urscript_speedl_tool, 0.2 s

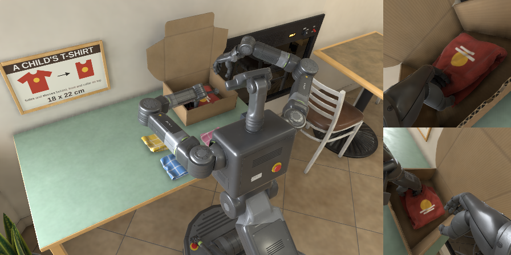R 203 955 1361, 0 100 0, -87 0 50, 40, tips 14 19 124, 21 74 125, 4 74 125, -13 75 122, -28 77 109. L 58 1129 1271, 0 100 -1, 29 -1 -96, 34, tips 15 -22 124, 21 -71 125, 4 -71 125, -12 -72 121, -28 -74 109. Base. Camera 1157, 3 71 70, 100 -4 0

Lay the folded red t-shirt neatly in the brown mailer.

speedl(in_tool([0.000, 0.000, 0.000, 0.00, 0.00, 0.00]), a=5) # right
rq_move(147) # right
set_thumb([0.000, 0.000, 0.000]) # right
set_index([0.000, 0.000, 0.000]) # right
set_middle([0.000, 0.000, 0.000]) # right
set_ring([0.000, 0.000, 0.000]) # right
set_little([0.000, 0.000, 0.000]) # right
speedl(in_tool([0.002, 0.027, 0.001, 0.00, 0.00, 0.00]), a=5) # left
rq_move(165) # left
set_thumb([0.000, 0.000, 0.000]) # left
set_index([0.000, 0.000, 0.000]) # left
set_middle([0.000, 0.000, 0.000]) # left
set_ring([0.000, 0.000, 0.000]) # left
set_little([0.000, 0.000, 0.000]) # left
set_base([0.000, 0.000, 0.00])
